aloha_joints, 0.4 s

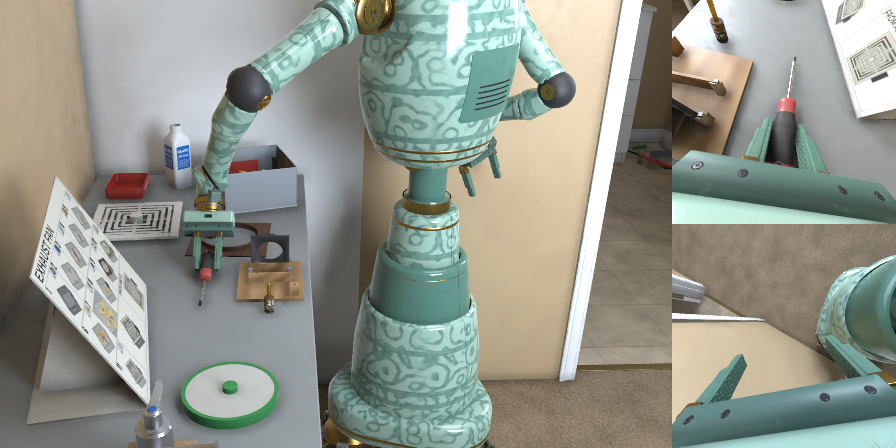R joints -49 1 -2 123 134 107 152, 12 -276 799, -29 -20 -94, -1 98 -21, 110. L joints 6 68 -58 78 75 -92 11, 112 613 805, -53 47 -71, 66 75 0, 32. Torso joints 451. Base. Camera -1140 1448 1579, 65 -64 -41, -69 -72 2
[0.103, 1.188, -1.009, 1.366, 1.309, -1.608, 0.184, 0.29, -0.856, 0.017, -0.037, 2.140, 2.333, 1.875, 2.645, 1.00, 0.451, 0.000, 0.000, 0.000]

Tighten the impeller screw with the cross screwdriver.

[0.111, 1.152, -1.011, 1.314, 1.287, -1.594, 0.163, 0.13, -0.856, 0.017, -0.039, 2.141, 2.330, 1.877, 2.645, 1.00, 0.451, 0.000, 0.000, 0.000]
